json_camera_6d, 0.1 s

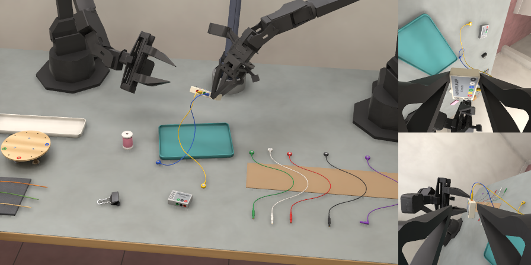R -73 -143 1510, 87 32 -38, -35 94 0, 38. L 41 -93 1498, -61 76 23, -30 5 -95, 39. Camera 1005, 1 -80 -60
{"right": {"position": [-0.073, -0.143, 1.510], "rotation": [-0.353, -0.133, -0.926, -0.350, 0.937, -0.002], "gripper": 0.038}, "left": {"position": [0.041, -0.093, 1.498], "rotation": [0.739, 0.646, -0.194, -0.296, 0.052, -0.954], "gripper": 0.039}}

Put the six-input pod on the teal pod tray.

{"right": {"position": [-0.096, -0.156, 1.514], "rotation": [-0.358, -0.136, -0.924, -0.348, 0.937, -0.003], "gripper": 0.038}, "left": {"position": [0.031, -0.079, 1.533], "rotation": [0.797, 0.599, -0.071, -0.242, 0.209, -0.948], "gripper": 0.029}}
